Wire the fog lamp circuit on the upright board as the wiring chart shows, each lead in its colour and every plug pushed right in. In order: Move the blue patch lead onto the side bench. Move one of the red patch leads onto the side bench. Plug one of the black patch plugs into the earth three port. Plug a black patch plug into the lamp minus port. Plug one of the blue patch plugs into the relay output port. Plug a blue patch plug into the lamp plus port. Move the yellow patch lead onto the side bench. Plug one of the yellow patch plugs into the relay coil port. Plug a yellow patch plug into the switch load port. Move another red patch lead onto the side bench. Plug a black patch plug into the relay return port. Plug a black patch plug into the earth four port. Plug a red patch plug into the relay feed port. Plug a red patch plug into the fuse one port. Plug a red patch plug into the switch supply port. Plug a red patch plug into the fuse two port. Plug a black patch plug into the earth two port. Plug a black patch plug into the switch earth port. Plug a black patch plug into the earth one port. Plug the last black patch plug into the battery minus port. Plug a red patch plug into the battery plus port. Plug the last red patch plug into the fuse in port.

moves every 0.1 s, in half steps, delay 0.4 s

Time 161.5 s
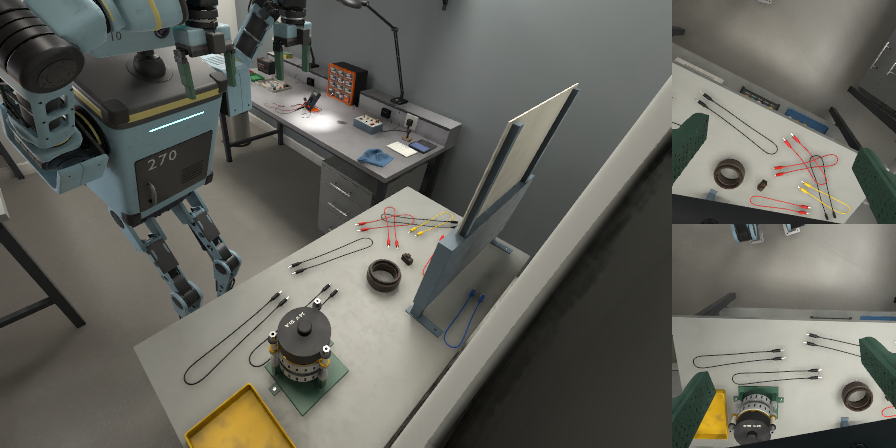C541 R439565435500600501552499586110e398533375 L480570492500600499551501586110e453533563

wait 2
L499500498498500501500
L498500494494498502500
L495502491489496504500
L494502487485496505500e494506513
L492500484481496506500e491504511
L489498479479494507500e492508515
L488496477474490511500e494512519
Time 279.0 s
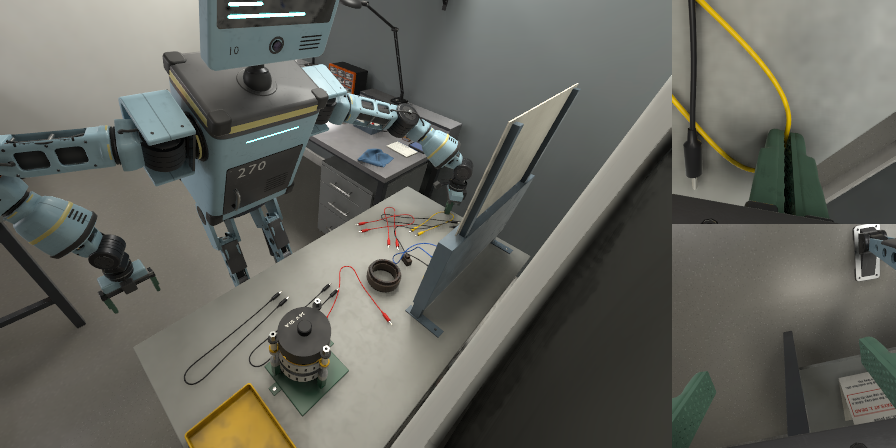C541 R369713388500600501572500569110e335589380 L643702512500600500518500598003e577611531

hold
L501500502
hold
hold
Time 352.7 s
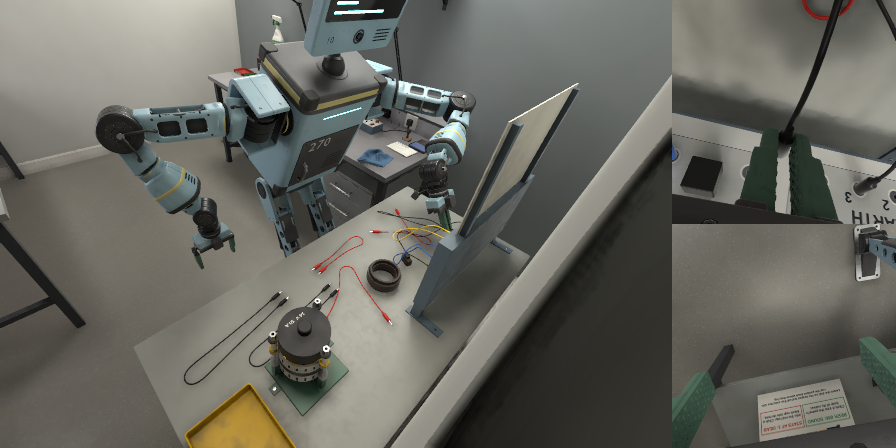C541 R417713434500600501572500570110e383589426 L619674449540583461570500572011e628597535

hold
L513498487
L525496475
L519496477e496494487
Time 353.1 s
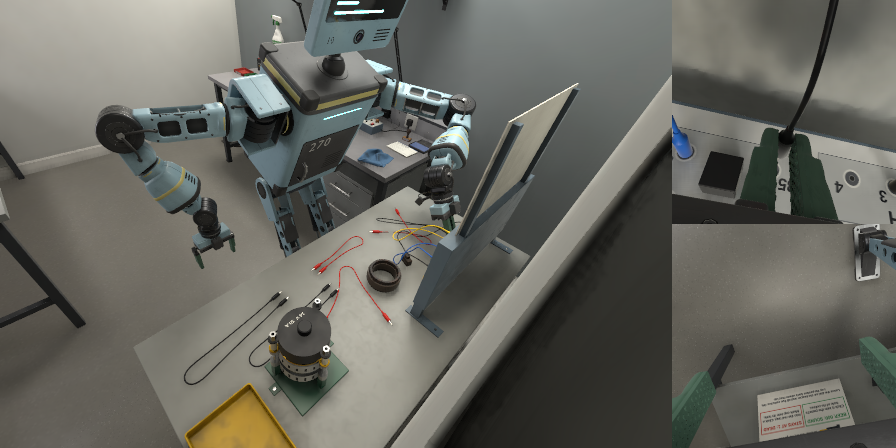C541 R417713434500600501572500570110e383589426 L621674443539583461571500570011e627598531

L513498487e497494491
L509500490e498496494
L508502493499500498500
L507500496
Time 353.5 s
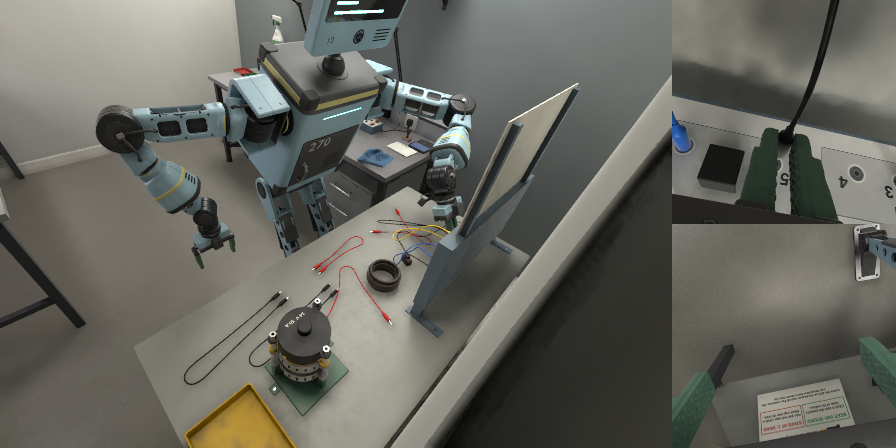C541 R417713434500600501572500570110e383589426 L624674441539583460571500570011e627598530

hold
hold
L507500496
L508500493
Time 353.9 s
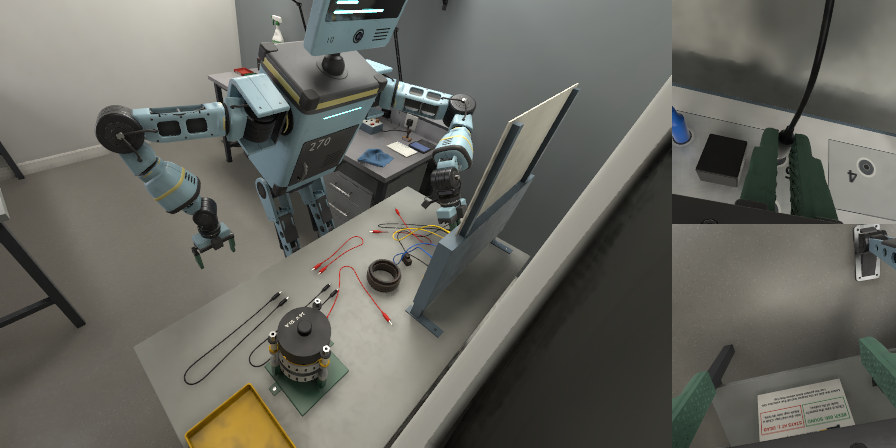C541 R417713434500600501572500570110e383589426 L626674439539583460571500570011e626597528

L508500493
hold
hold
L510500492
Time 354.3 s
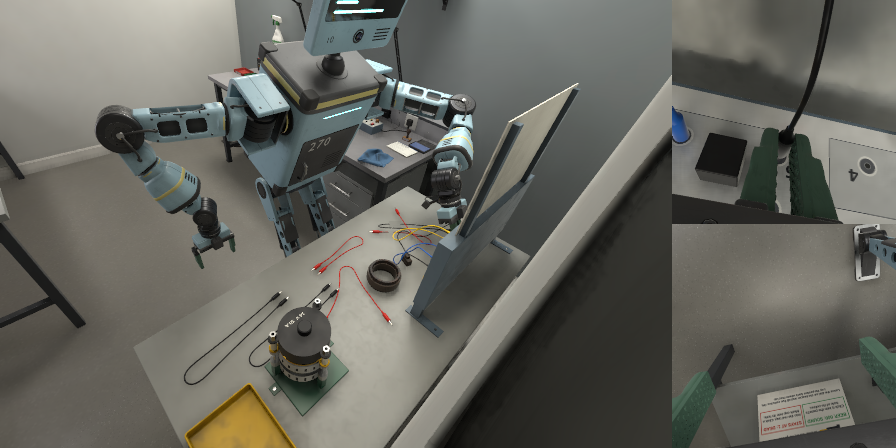C541 R417713434500600501572500570110e383589426 L626674438539583460572500570011e626597528

L516500486
L521500480
L526500476497500499500
L521498480
L520498483
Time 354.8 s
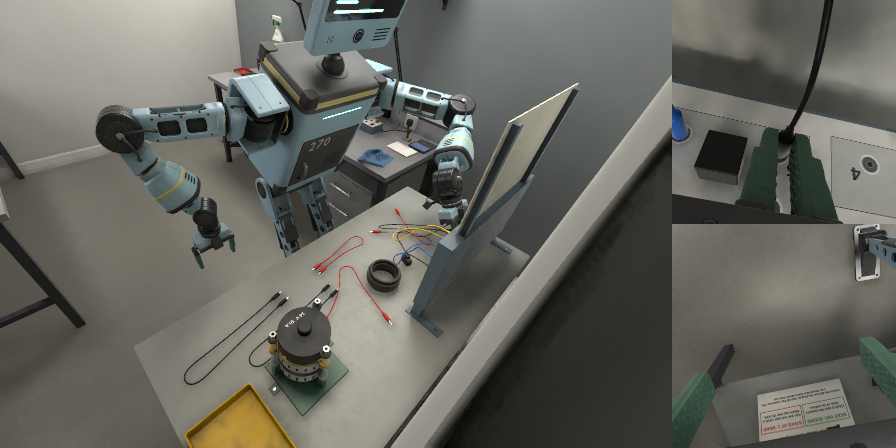C541 R417713435500600501572500570110e383589426 L627674437539583461572500570011e626597527

L513498489
L509498495
L507498496
hold
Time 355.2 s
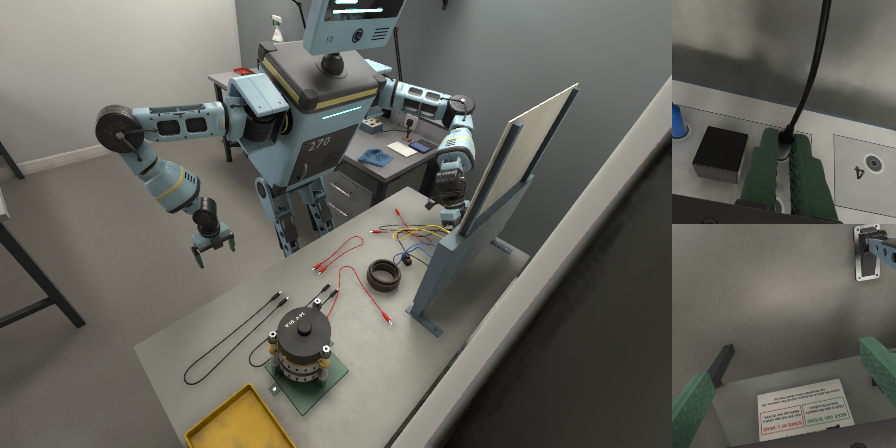C541 R416713435500600500572500570110e383589426 L628674436537585462572500570011e625598526

hold
L500500500500500500500
hold
hold
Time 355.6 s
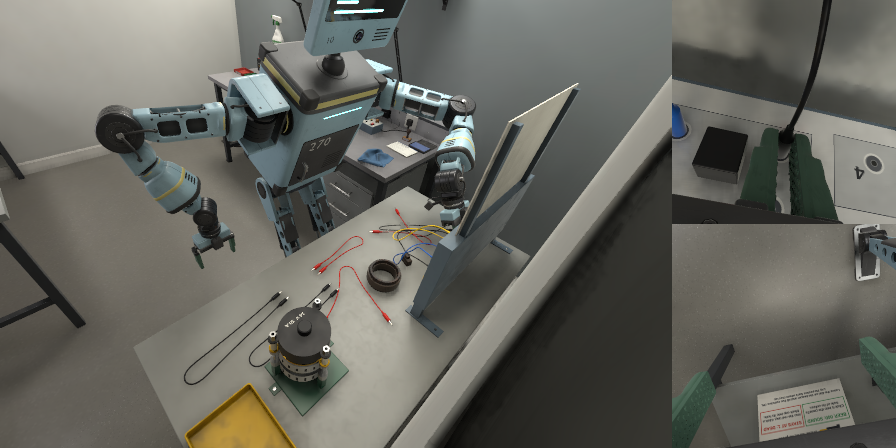C541 R417713434500600501572500570110e383589426 L628674436538584461572500570011e626598527

hold
L500500500500500500510
L500500500500500500507
hold
hold
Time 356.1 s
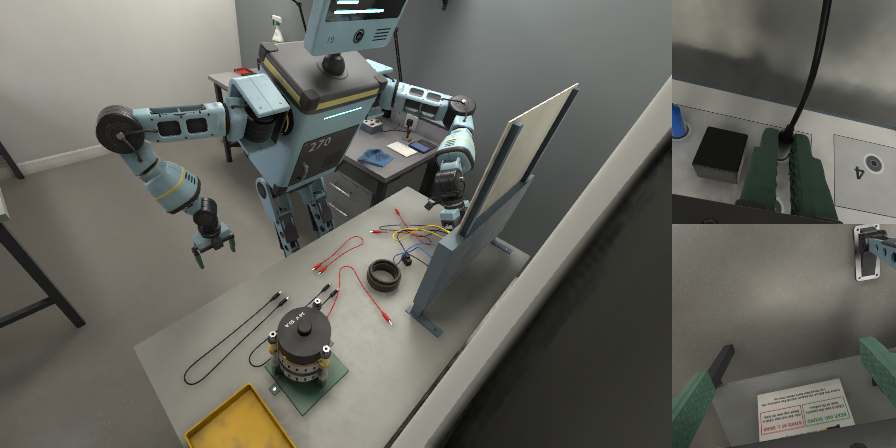C541 R417713434500600501572500570110e383589426 L628674436538584461572500570011e626598527

L498492507499498498500
L492470526497494497500
L491460549497488499505
L498476577500478500500
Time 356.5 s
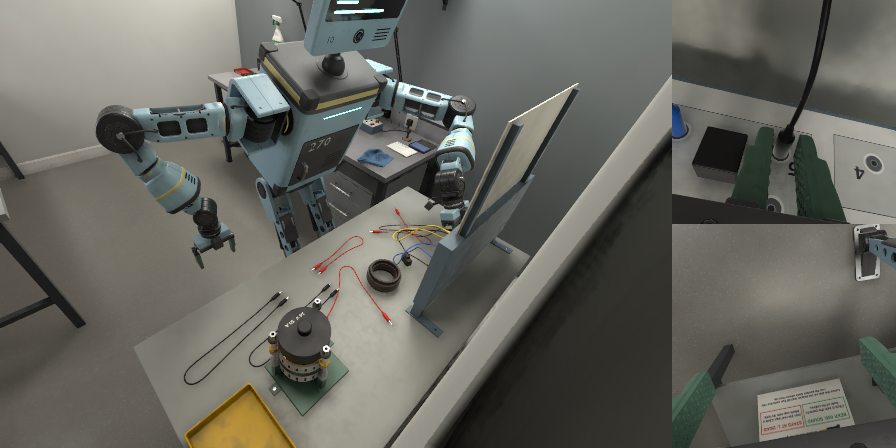C541 R417713434500600501572500570110e383589426 L628674436538584461572500570018e626598527

L508498592500470500500e512494555
L519510593500466500500e510500554
L529512585500466500500e507506551
L536512576500466500500e505508545
